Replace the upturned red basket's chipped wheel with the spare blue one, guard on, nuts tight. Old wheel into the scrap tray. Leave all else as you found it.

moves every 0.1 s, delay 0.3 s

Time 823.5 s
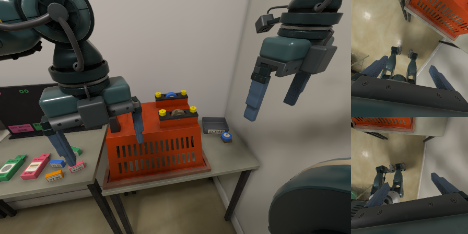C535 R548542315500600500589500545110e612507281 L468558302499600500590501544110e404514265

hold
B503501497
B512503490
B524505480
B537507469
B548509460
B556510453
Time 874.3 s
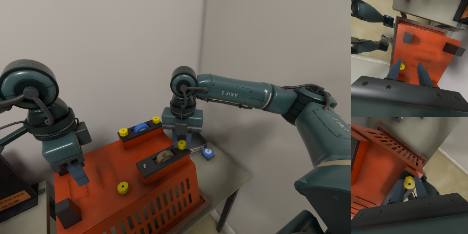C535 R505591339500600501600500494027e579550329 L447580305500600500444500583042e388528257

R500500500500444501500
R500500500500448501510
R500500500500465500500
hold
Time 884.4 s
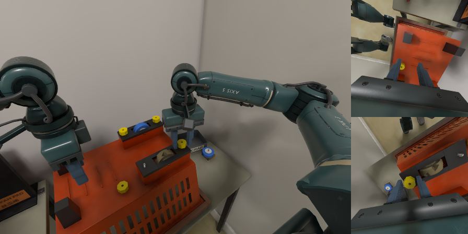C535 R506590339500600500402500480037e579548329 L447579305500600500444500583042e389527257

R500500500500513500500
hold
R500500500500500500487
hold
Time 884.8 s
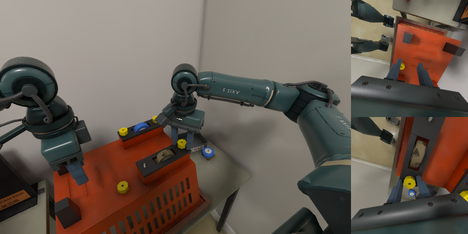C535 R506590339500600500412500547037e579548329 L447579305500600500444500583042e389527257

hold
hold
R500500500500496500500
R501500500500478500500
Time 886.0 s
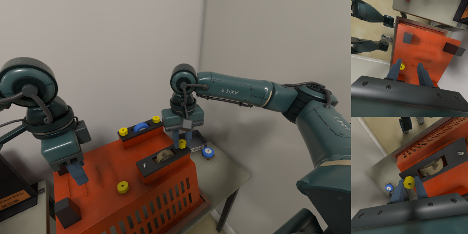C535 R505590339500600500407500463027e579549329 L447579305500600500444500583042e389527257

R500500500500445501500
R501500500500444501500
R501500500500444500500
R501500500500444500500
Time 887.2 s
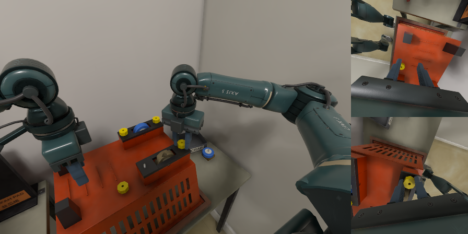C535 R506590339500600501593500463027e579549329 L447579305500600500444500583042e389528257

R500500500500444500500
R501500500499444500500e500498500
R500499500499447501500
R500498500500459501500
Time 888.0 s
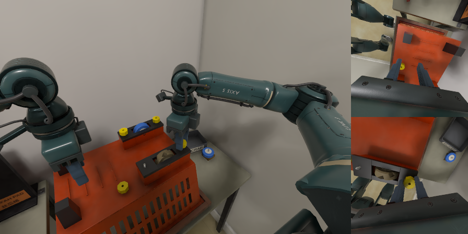C535 R506590339499600500542500591027e579549329 L447579305500600500444500583042e389527257

hold
R500496500
R500491500
R500483500
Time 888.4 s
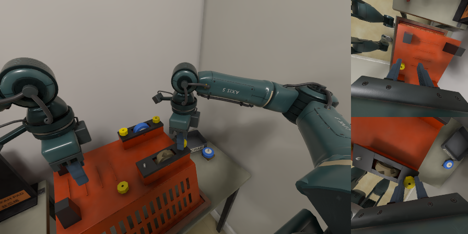C535 R506589339500600500531500595027e579549329 L447579305500600500444500583042e389527257

R500479500
R500480500
R500485500
R500492500
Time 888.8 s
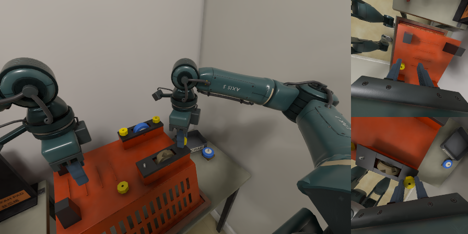C535 R506586339500600500531500595027e579548329 L447579305500600500444500583042e389527257

hold
hold
R494501504
R487502508
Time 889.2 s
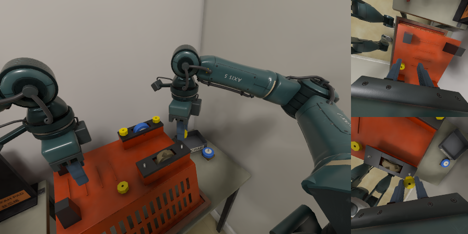C535 R506579339500600500531500595027e578545330 L447579305500600500444500583042e389527257

R475503515
R466505522
R462513525e463499510
R464523523e466504507 Le500501500
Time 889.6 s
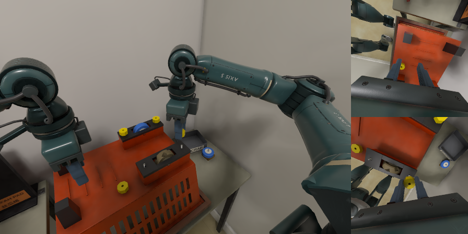C535 R503580341500600500531500595027e575545331 L447579305500600500444500583042e388527257

R477536514
R490545506
R499542501
R501530500
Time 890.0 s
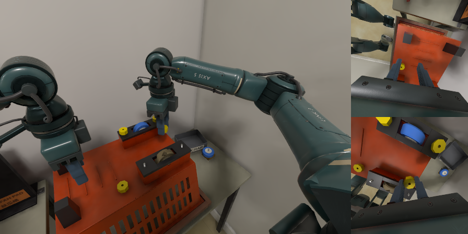C535 R489584350500600499531501595027e561545335 L447579305500600499444500583042e389527257

R501518500
R500510500
R500505500
hold
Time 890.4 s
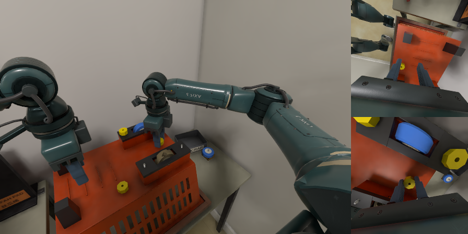C535 R486600352500600500531500595027e559553334 L447579305500600500444500583042e389527257

hold
R500500499500500500515
hold
R500500500
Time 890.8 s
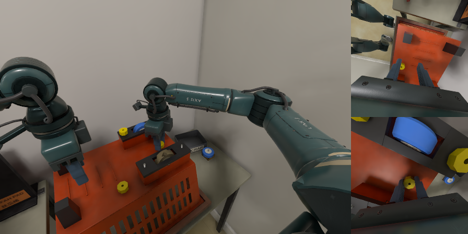C535 R486603352500600500531500595027e560554334 L447579305500600500444500583042e389527257

hold
R500497500
R500491500
R500480500
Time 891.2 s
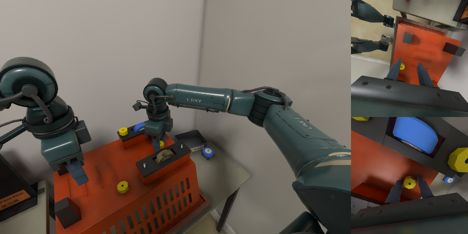C535 R487603352500600500531500595042e560554334 L447579305500600500444500583042e389527257

R500467500
R501459501500502500500
R502458502500504500500
R507466505500510500500 L502500501500500500538
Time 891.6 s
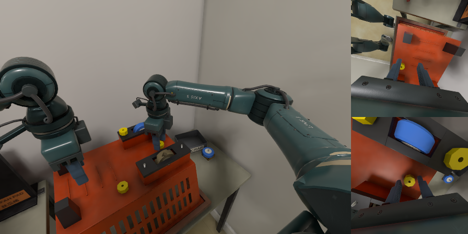C535 R487599352499600500531500595042e560552334 L447579305500600500444500583042e389527257

R513479509500519499500 L507500504
R521491515500529499500 L515500508
R527497518500537500500 L524500514
R532498521500544500500 L533500519
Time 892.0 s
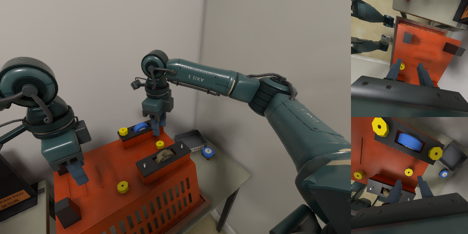C535 R488583353499600500538500593042e559545335 L447579305500600500444500583047e389527257

R535498523499548500500 L539500522
R537497524500551500500 L542500523
R537497524500552499500 L543500524
R537497525500552499500 L544500524
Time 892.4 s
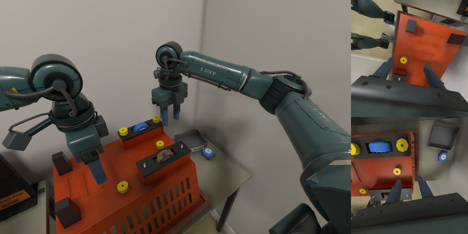C535 R497581358500600501572500569042e567544333 L454579309500600499444500583079e396527264

R537497525500552500500 L543500524
R536497523500549500500 L540500523
R533497522500546500500 L537500521
R528498519500540499500 L529500516
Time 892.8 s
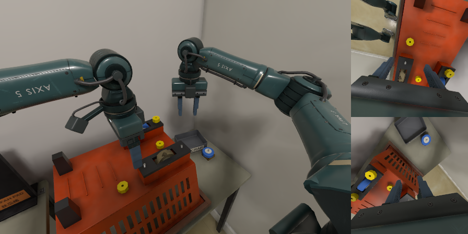C535 R512579368500600500600500503042e575544331 L472579318500600499444500583080e413527275

R523498515500533499500e507496496 L519500511
R516498510500524500500e505496498 L510500506
R510499507501515500500e504498498
R505500504500508500500e501499499
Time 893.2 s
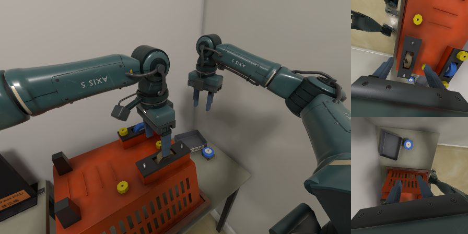C535 R526578377500600500579500439042e580544329 L488579327499600499444500583080e431527281

R502500502500503500500
hold
hold
hold
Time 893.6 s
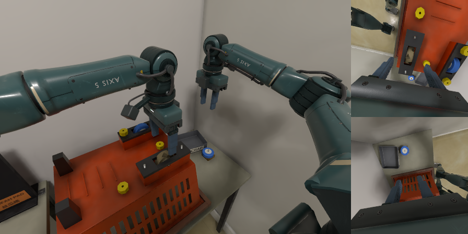C535 R533578381500600500556500417042e582543328 L492580329500600500444500583080e434528282

L500506500500501500489
L500512500
L501521501
L501527501501500500500
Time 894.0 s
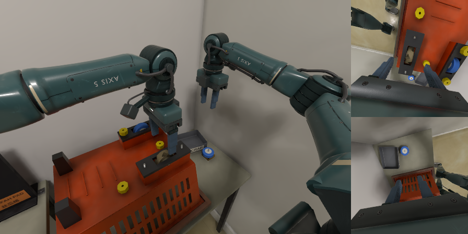C535 R533578382500600500555500417042e582543328 L492579329500600500444500583080e434528281

L501527501
L500522500
L500517500
L500513500
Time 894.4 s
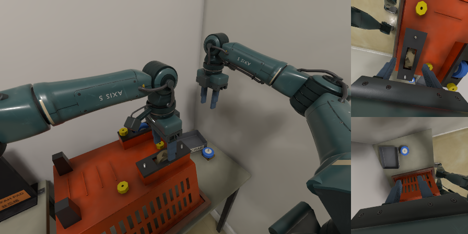C535 R533578382500600500555500417042e582543328 L492589329500600500445500584069e433532282

L500507500
L500502500
hold
L500500500500501500483
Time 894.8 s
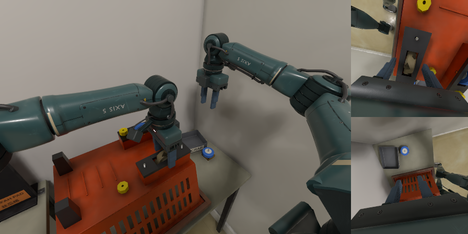C535 R533578382500600500555500417042e582543328 L492595329500600500445500584069e433536283

hold
hold
hold
hold
hold
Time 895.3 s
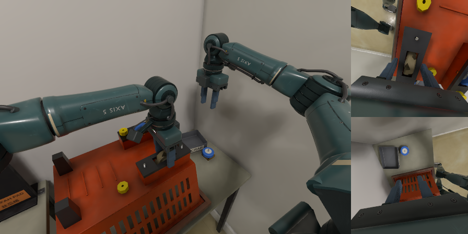C535 R533578382500600500555500417042e582543328 L492595329500600500446500584056e433536283

L500496500
L500492500
L500487500
L500485500
L500483500
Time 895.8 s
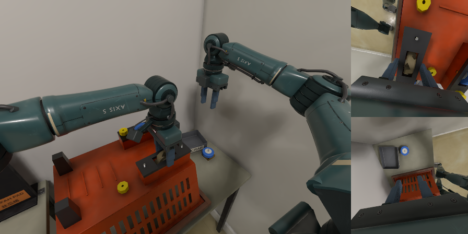C535 R533578382500600500555500417042e582543328 L492595329500600500446500584055e433536283

L500482500
L500484500
L500489500
L500494500
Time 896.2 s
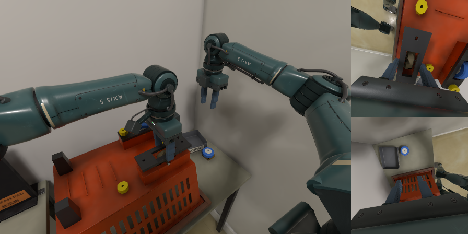C535 R533578382500600500555500417042e582543328 L492588329500600500446500584055e433533282

hold
hold
hold
L495500499
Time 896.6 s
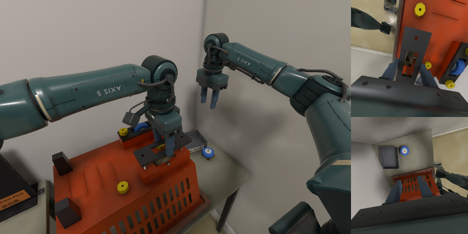C535 R533578382500600500555500417042e582543328 L492584330500600501446499584055e433530282

L488500497
L475500495
L464500493
L455500492
L451500490
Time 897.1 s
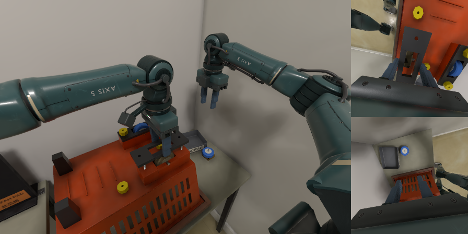C535 R533578382500600500555500417042e582543328 L489584329500600501446499584055e431530281

L448500490
L448500490
L449500490
L450502490
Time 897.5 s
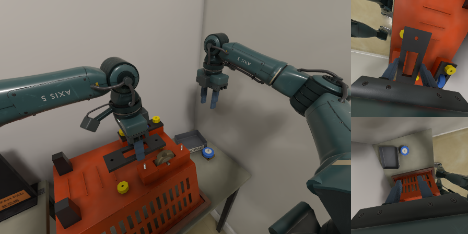C535 R533578382500600500555500417042e582543328 L470584325500600501446499584055e415530277

L455511491e470503477
L463522493
L479533496
L492539499
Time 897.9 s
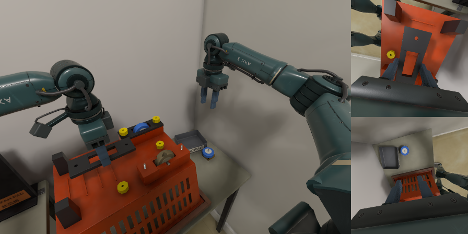C535 R533578382500600500555500417042e582543328 L449585322500600501446500584055e399531267

L500534500
L501524500500499500500
L501515500
L500509501
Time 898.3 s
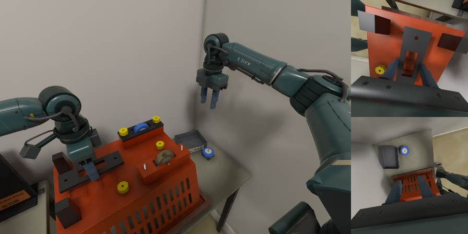C535 R533578382500600500555500417042e582543328 L441599320500600500446500584055e392536263

L500504500
hold
hold
hold
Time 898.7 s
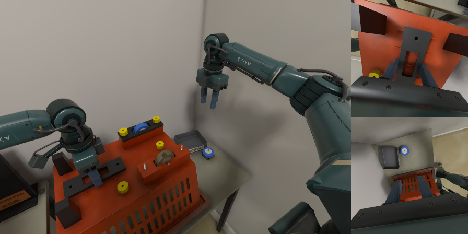C535 R533578382500600500555500417042e582543328 L442605321500600500445500584055e393540263

L500500500500500500516
hold
hold
hold
R498500498500500500518 L500497500
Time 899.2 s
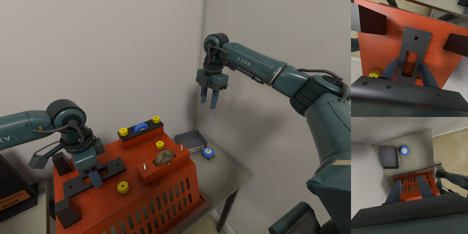C535 R533578382500600500555500417042e582543328 L442605320500600500445500584062e393540263

R495500493 L500492500
R489501485 L500481500
R482501476 L500469500
R476501468 L500461500500502500500
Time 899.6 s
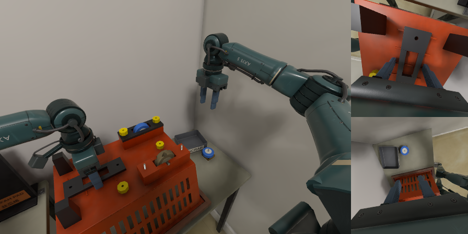C535 R532578381500600500555500417051e582543328 L442604320500600500445500584071e393540263

R471501463 L501459499500504500500
R469502460 L502466496500509500500
R468502459 L503478493500517500500
R468502458 L503489490500526500500
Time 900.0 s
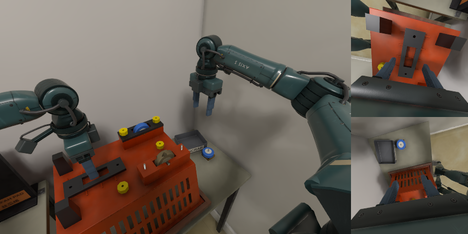C535 R524578370500600500555500417060e583544327 L442591321500600500447500585071e392535263

R468502459 L504494487500534500500
R469502459 L505496484500540500500
R469502459e480497508 L507496482500546500500
R470501461e479490507 L507496482500547500500e497501497
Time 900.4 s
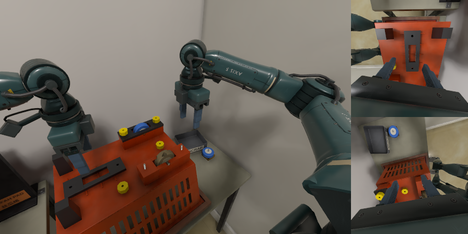C535 R511579354500600500555500417060e580545329 L443582317500600501473500596071e392531261

R472501464e478489507 L506496483500544501500e496498495
R478501472e482493505 L505497486500538501500
R486501481 L505497489500530500500
R493500490 L504498492499522500500
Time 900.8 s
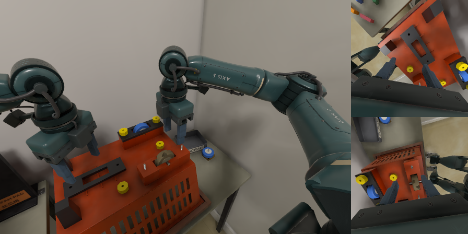C535 R499580339500600500555500417060e572543332 L445581311500600500528500596071e390531259

R497500496 L502499495499514500500
L501499497500508500500
hold
hold
